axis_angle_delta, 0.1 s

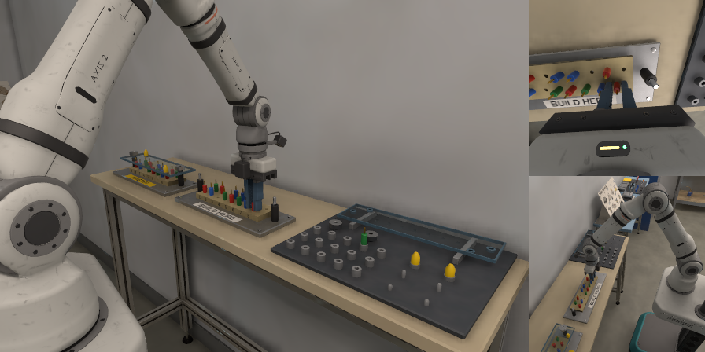R 535 173 42, 0 0 -100, 15 -99 0, 18. Base. Camera 48 -515 373, 58 76 -29, 80 -61 -1

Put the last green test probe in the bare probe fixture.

position: 0.0 0.0 0.9; gripper: 2.6
base: 0.0 0.0 0.0
